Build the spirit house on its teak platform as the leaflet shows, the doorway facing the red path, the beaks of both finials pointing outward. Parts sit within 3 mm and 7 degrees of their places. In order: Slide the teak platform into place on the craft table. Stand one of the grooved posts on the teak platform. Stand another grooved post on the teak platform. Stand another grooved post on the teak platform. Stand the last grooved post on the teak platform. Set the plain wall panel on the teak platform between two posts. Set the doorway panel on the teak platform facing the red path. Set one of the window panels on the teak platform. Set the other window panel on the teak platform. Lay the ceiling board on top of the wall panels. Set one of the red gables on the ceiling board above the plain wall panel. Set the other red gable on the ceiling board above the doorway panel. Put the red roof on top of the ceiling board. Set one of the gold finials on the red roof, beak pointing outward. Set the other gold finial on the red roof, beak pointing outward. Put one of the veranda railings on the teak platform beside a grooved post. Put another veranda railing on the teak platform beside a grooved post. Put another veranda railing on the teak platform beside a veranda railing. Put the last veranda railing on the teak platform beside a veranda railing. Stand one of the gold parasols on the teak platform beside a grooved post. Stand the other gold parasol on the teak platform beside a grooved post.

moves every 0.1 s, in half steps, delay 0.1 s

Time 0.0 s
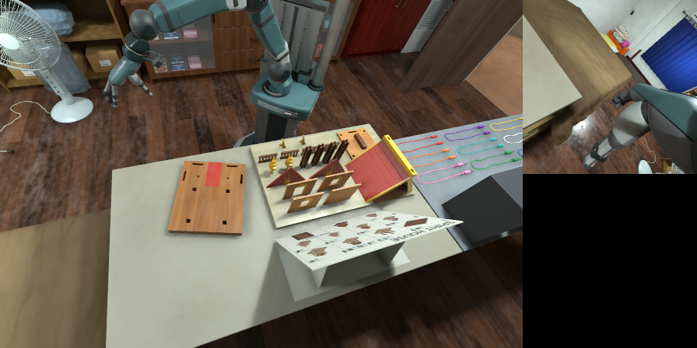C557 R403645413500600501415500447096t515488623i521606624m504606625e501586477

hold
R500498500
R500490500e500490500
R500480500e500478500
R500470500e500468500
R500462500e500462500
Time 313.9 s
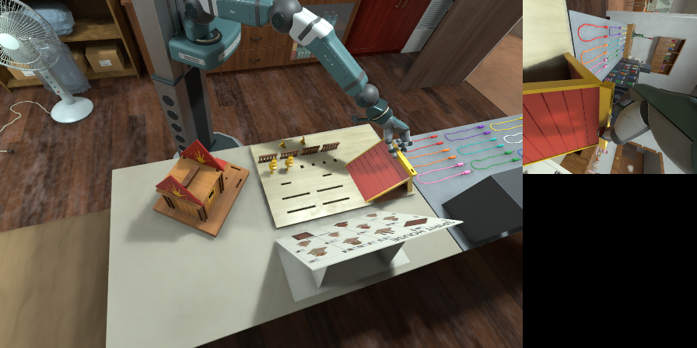C557 R634656378522559422596500527006t515531624i516560625m506544574e526587450

R500484500t501518495i502485495m500500497
R500478500m500500497
R500474500t501516495m500500497
R499474502i503485494m500500497
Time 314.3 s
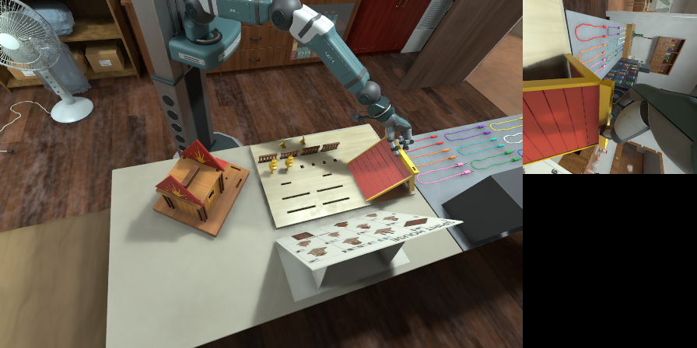C557 R634652378522559422596500528004t516533624i516560625m506544570e526584451

R499482502m500500497
hold
R500498500m500500497
hold
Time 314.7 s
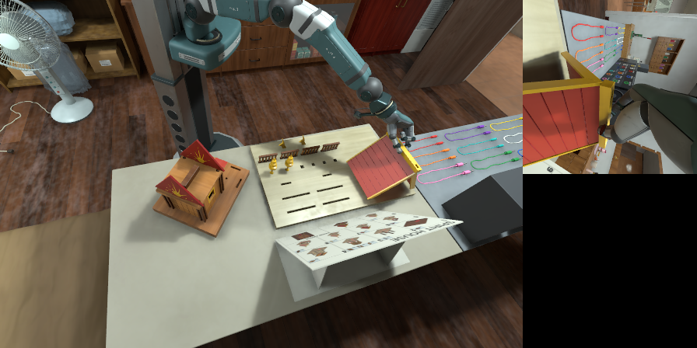C557 R634650378522559422596500528005t516533624i517560625m507544566e526583451

Rm500500497
hold
hold
R483484493500502500500m500501498
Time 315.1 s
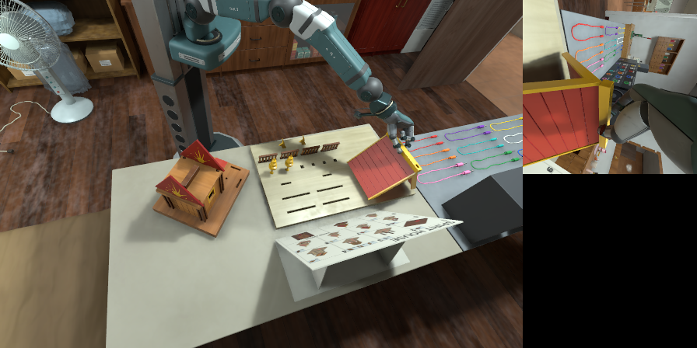C557 R634651378522559422596500528004t516533624i517560625m507544564e526583451

R464468486500504500500
R440460475498508499500
R420462466500510500500
R412462463500512500500
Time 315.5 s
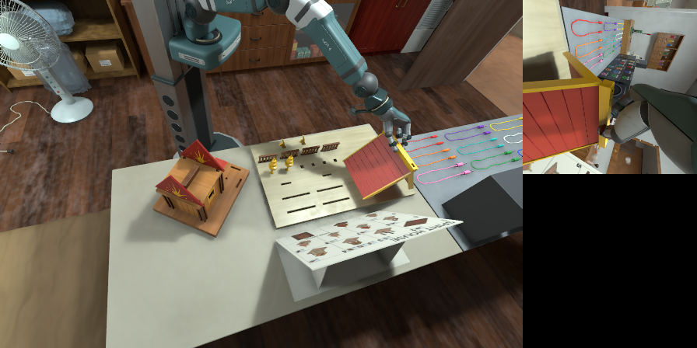C557 R622643373519558421597500523005t516533624i517560625m507545563e520570450

R408460461500512500500
R408460458499512502500
R408460458499512502500
R408460458500514500500
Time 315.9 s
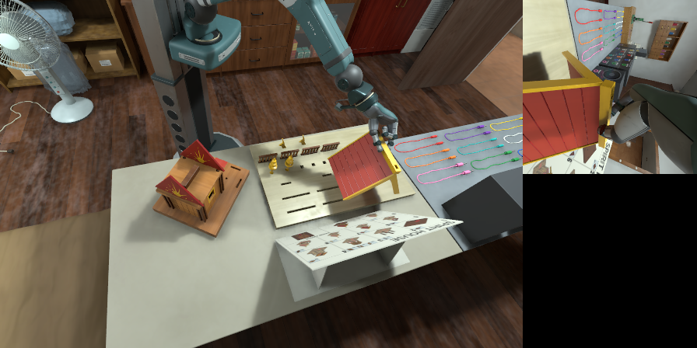C557 R600634364511558419599500513005t516533624i517560625m507545562e510556449

R408460458500514500500
R413464461500514500500
R422468465500512500500
R439474472500510500500
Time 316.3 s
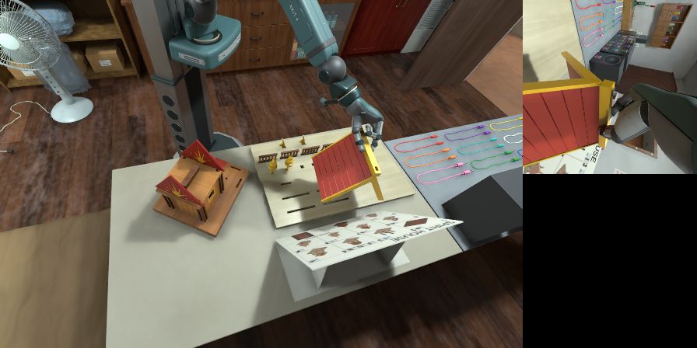C557 R584627357504557418600499504005t516533624i517560625m507545562e500547449

R456480480499506502500
R476490489499504502500
R492496494500502500500
hold
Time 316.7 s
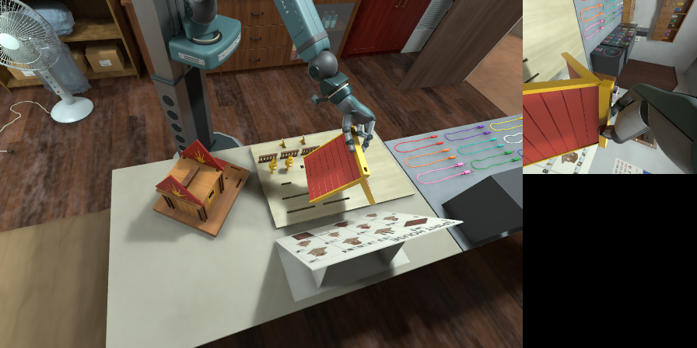C557 R578625354501557418600500501005t516533624i517560625m507545562e497545449

R498500499
hold
hold
hold
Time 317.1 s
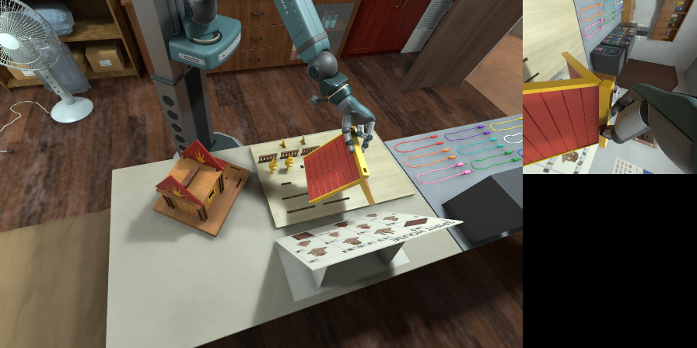C557 R578625354501557418600500501005t516533624i517560625m507545562e497545449

hold
hold
R499482502
R499466502
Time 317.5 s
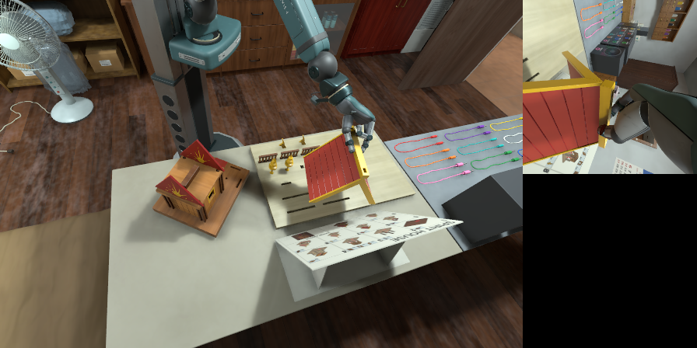C557 R578624354501557418600500501005t516533624i517560625m507545562e497544449

R497454501
R498452499
R501458498503502499500
R500470500
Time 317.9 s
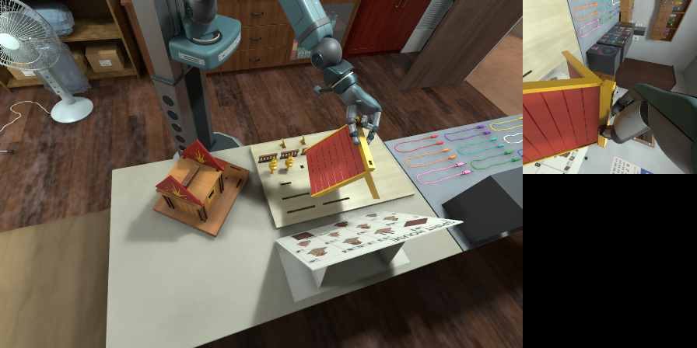C557 R578614354501558419600499501005t516533624i517560625m507545562e494541451

R499484502500500500500
hold
R500498500
hold
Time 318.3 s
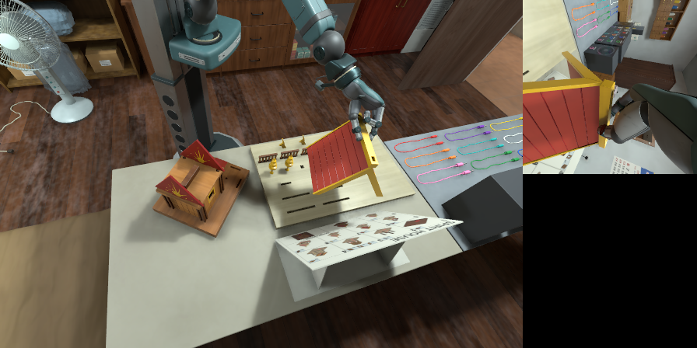C557 R578612354501558419600499501005t516533624i517560625m507545562e494540452

B499500500
B493500499
B481500495
B467501488
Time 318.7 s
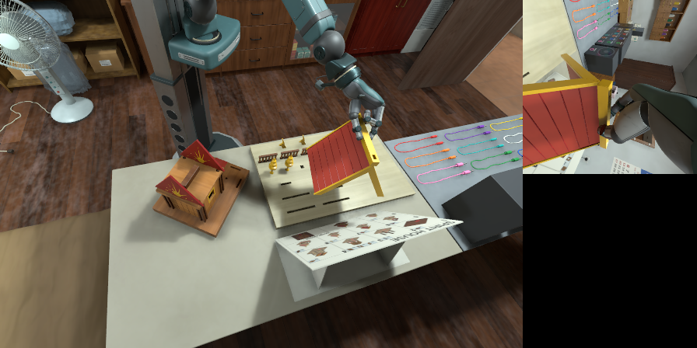C557 R577613357502558419600500502005t516533624i517560625m507545562e491540454

B456501479
B447502477
R499498502 B441503476
B439503477
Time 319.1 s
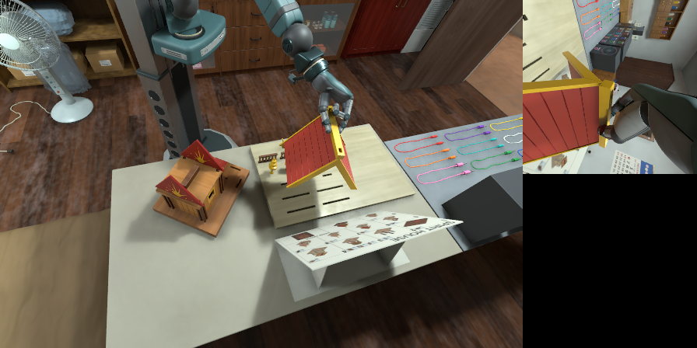C557 R545613360498558419600500497005t516533624i517560625m507545562e468540460

B440503481
R503498502 B444503484
B452503487
B463503490
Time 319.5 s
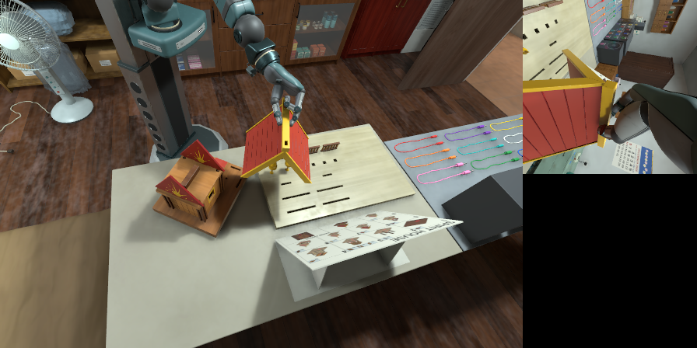C557 R518612364495558419600499493005t516533624i517560625m507545562e444540468

B475503494
B488503500
hold
hold
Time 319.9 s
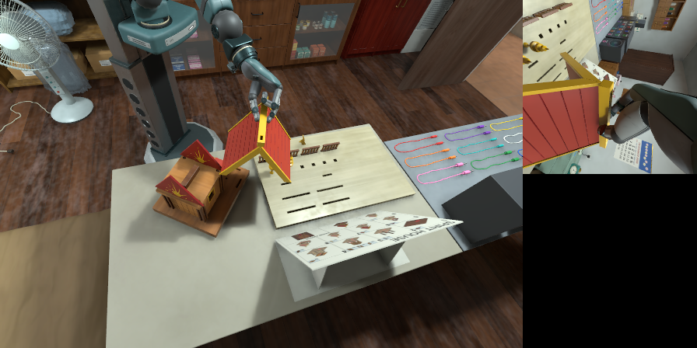C557 R513612366494558419600499492005t516533624i517560625m507545562e437540470

hold
hold
hold
hold
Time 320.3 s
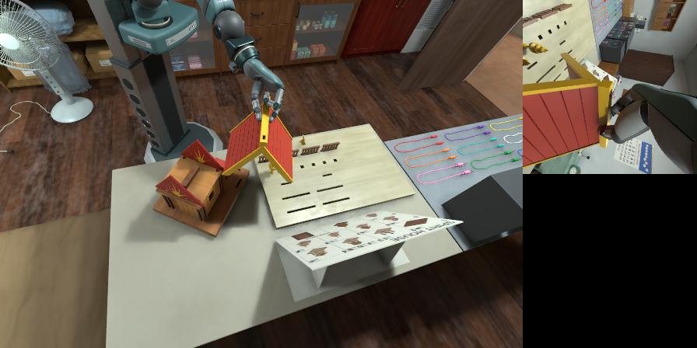C557 R513612366494558419600499493005t516533624i517560625m507545562e438540470

R500474500 B500500500
R499446502
R496420502
R489408498500502500500
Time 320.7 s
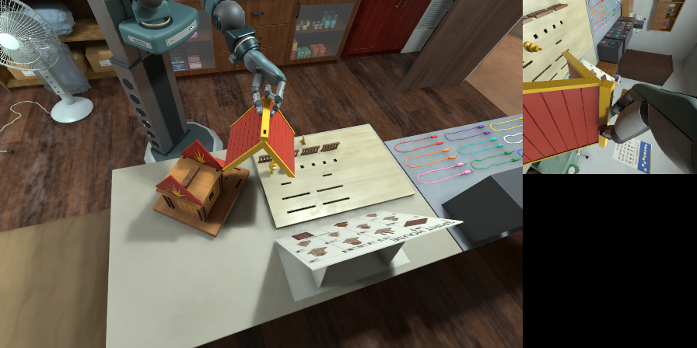C557 R513600366494558419600499492005t516533624i517560625m507545562e435537473

R466418487500506500500
R439436476500510500500
R416466468500514500500
R406494464502516501500
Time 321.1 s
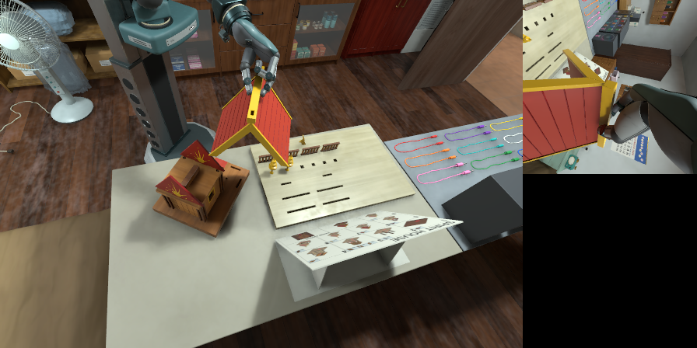C557 R498589360488558420599499484005t516533624i517560625m507545562e429533476

R400506462502518501500
R400506462500518500500
R400508462500518500500
R400512462500518500500
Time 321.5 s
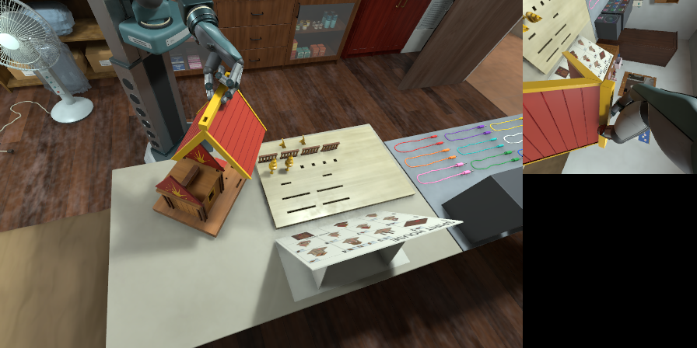C557 R477591353478559422596499472005t516533624i517560625m507545562e423531475

R405526463500516500500
R414542467502516501500
R442570478502510501500
R469590489500506500500t500516495
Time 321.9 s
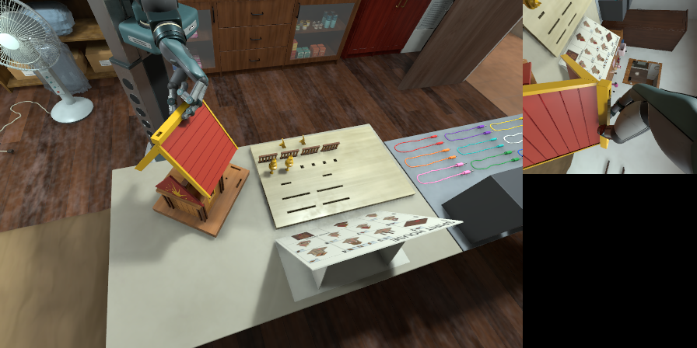C557 R461603347471560425593500463005t516533624i517560625m507545562e419533471

R488590497
R496578499
R497556501
R499538502
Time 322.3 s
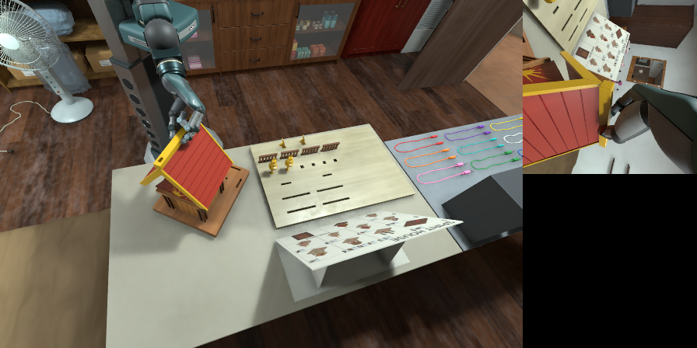C557 R460618346470559425593499462005t515533624i517560625m507545562e421537465

R502518501
R502506501
hold
hold
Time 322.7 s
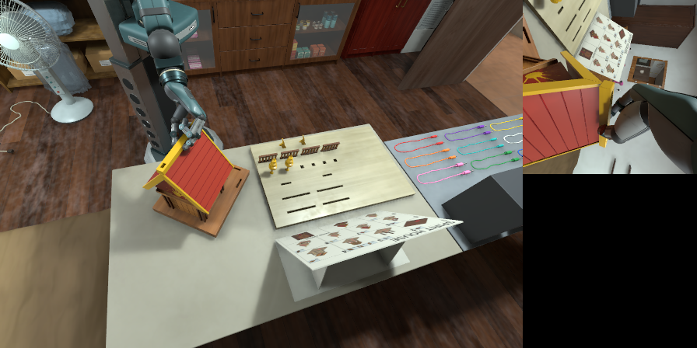C557 R460620346470559425593499462005t515533624i517560625m507545562e422538464

hold
hold
hold
R499496502
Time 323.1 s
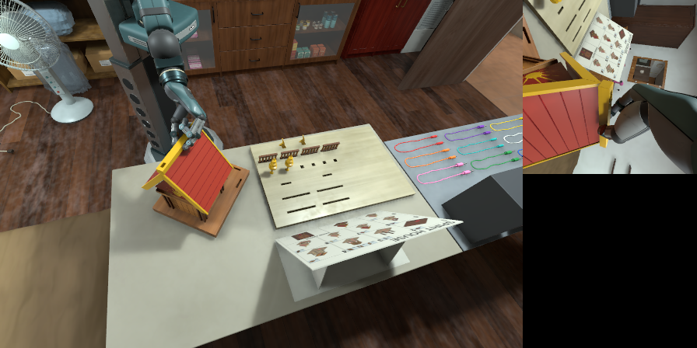C557 R460620346470559425593499462005t515533624i517560625m507545562e422538464

hold
hold
hold
R500504500498500499500
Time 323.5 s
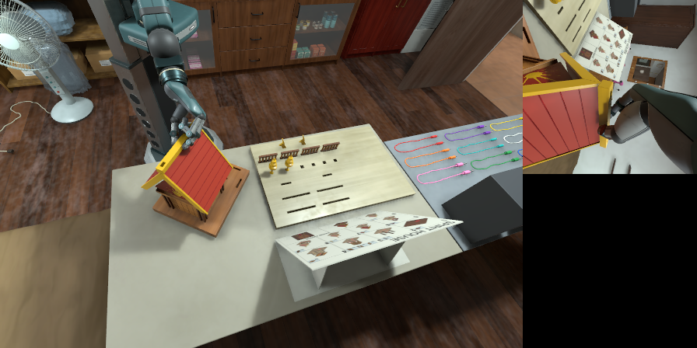C557 R460620347470559425593499462005t515533624i517560625m507545562e422538464

R501508498
R501510498499502497500
R500508500
R499510502498500499500
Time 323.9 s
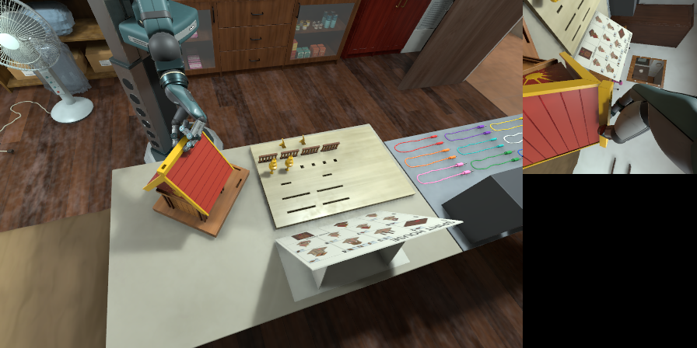C557 R461622346471559425592497462005t515533624i517560625m507545562e422539463

R499512502
R500514500
R500514500
R500514500
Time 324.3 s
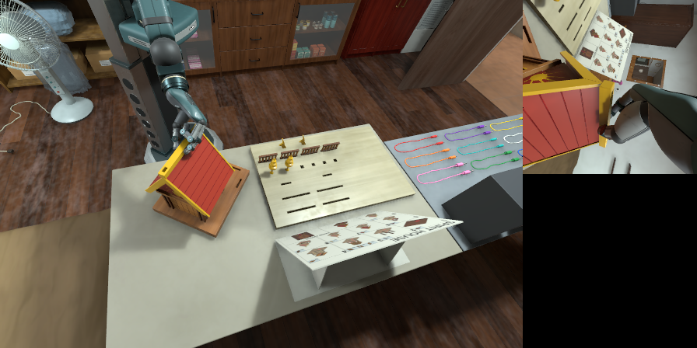C557 R461625346471559425592497462005t515533624i517560625m507545562e422540461

R501514503
R501510503
R500504500
hold
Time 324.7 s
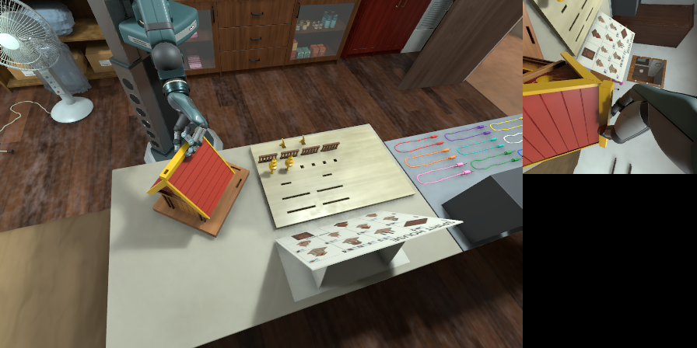C557 R461628346471559425592497462005t515533624i517560625m507545562e423541460

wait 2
Rt501508498i501493498
Rt501500500i500499500
Rt500498500i500502500
R500502500t500496500i500504500
Rt500490500i500510500m500500502
Ri499510500m500499506
Rt500494500i499506500
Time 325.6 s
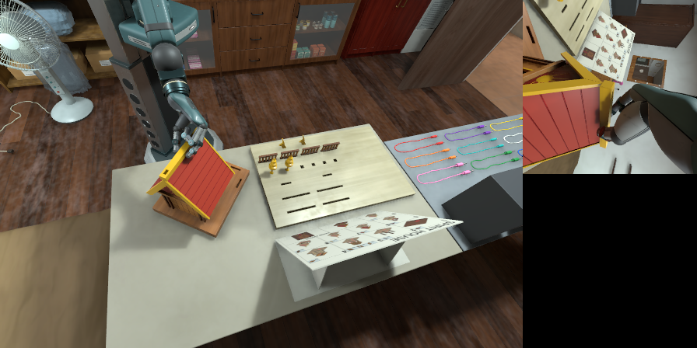C557 R461628346471559425592497462019t515524625i516569625m507545565e423541460

Rm500500506
Rm500500506
hold
R500490500m500499504
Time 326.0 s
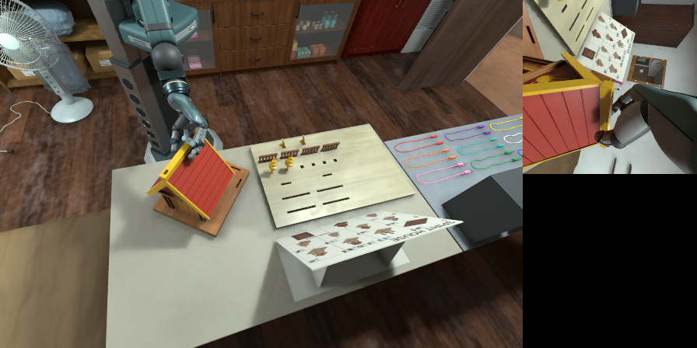C557 R461628346471559425592497462021t515522625i516571625m507544572e423541460

R500472500
R495454504
R486444510503502499500
R466458526504506498500
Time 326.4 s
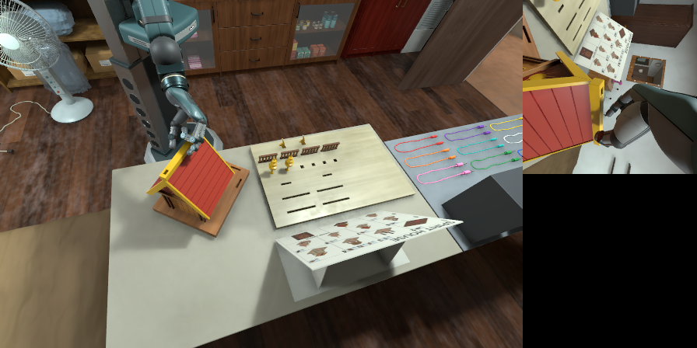C557 R459619347470559425592498461021t515522625i516571625m507543574e421537465

R440490544507510497500
R422514556509514497500
R415524559511516495500
R415528559509516497500
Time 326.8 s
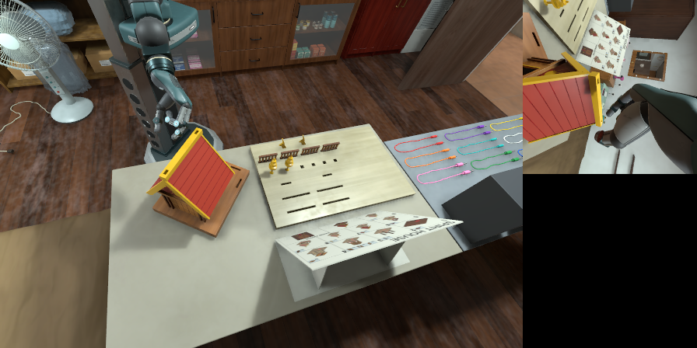C557 R446619357466564431589497454021t515522625i516571625m507543574e415530473

R415528556509516497500
R414528558511518495500
R414528558511518495500
R414528558509520497500
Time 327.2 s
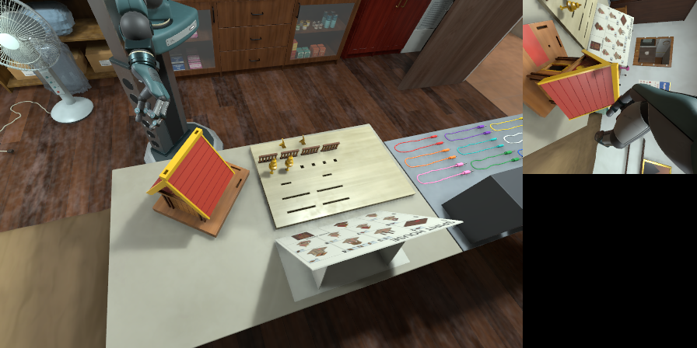C557 R426627372460570441581498442021t515522625i516571625m507543574e409526480

R415526556511520495500
R413526555511522495500
R412528557508522496500
R415526556508522496500
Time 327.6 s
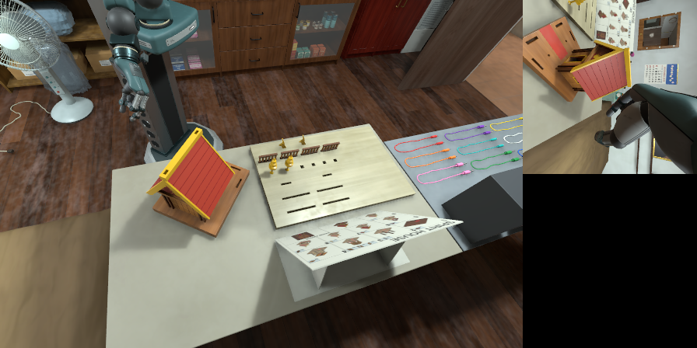C557 R408633386455576453571499430021t515522625i516571625m507543574e404524485

R421524551508522496500
R432520544508520496500
R449516533505514496500
R468510519503508499500
